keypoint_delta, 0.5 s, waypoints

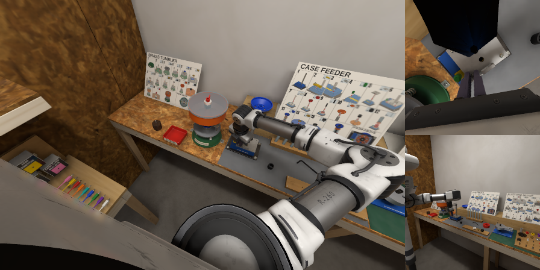R 192 610 457, 15 98 12, 63 0 -78, 8. Base. Camera 669, 0 77 64, 100 0 0

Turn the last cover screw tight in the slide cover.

R496500507520500486497500484 B500500500
